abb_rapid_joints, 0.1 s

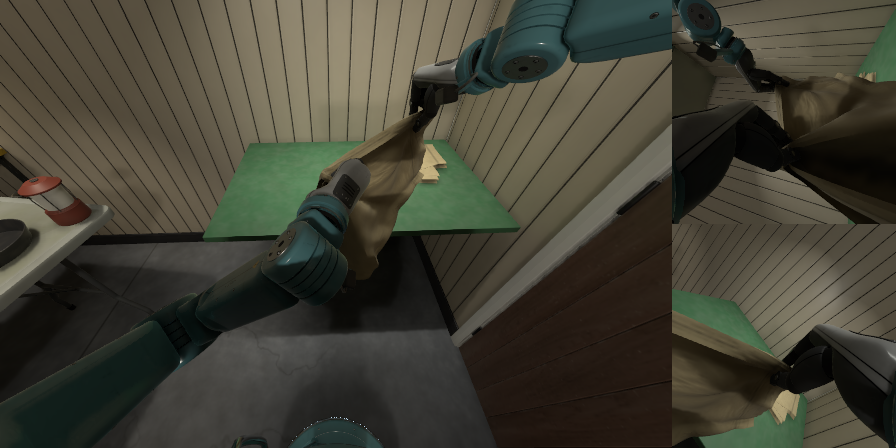R joints 151 29 -143 99 81 -26 58, 620 -163 387, 35 2 -94, 88 33 34, 0, tips 16 37 125, 16 52 126, 6 45 62. L joints 50 6 -59 128 -27 -86 5, 504 -3 325, 85 23 -47, -49 65 -57, 1, tips 19 -35 125, 21 -53 126, 7 -50 126. Torso joints 305. Base. Head 0 45. Camera 151 -1 563, 71 0 -71, 0 -100 0
T_ROB_R: MoveAbsJ [151.3,29.1,-142.7,99.0,81.0,-25.6,58.5], vmax, fine, tool0;
T_ROB_R: g_MoveTo 0.0;
T_ROB_R: Set_thumb [15.6,37.0,124.9];
T_ROB_R: Set_index [16.5,52.1,125.8];
T_ROB_R: Set_middle [6.4,44.9,62.5];
T_ROB_L: MoveAbsJ [49.9,6.3,-58.6,127.8,-26.8,-85.5,5.3], vmax, fine, tool0;
T_ROB_L: g_MoveTo 1.5;
T_ROB_L: Set_thumb [18.7,-35.0,124.7];
T_ROB_L: Set_index [21.0,-52.7,125.8];
T_ROB_L: Set_middle [7.1,-50.3,125.7];
Set_torso [305.3];
Set_base [0.0,0.0,0.0];
Set_head [-0.1,45.0];

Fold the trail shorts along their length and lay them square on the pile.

T_ROB_R: MoveAbsJ [152.2,29.8,-138.9,102.3,76.4,-33.0,64.6], vmax, fine, tool0;
T_ROB_R: g_MoveTo 0.1;
T_ROB_R: Set_thumb [19.7,70.8,108.3];
T_ROB_R: Set_index [24.0,18.9,107.1];
T_ROB_R: Set_middle [6.4,44.9,62.8];
T_ROB_L: MoveAbsJ [48.2,7.8,-59.5,128.3,-28.2,-84.4,6.5], vmax, fine, tool0;
T_ROB_L: g_MoveTo 0.0;
T_ROB_L: Set_thumb [19.5,-68.4,108.9];
T_ROB_L: Set_index [19.3,-30.7,114.8];
T_ROB_L: Set_middle [5.0,-38.0,118.8];
Set_head [-0.2,45.0];
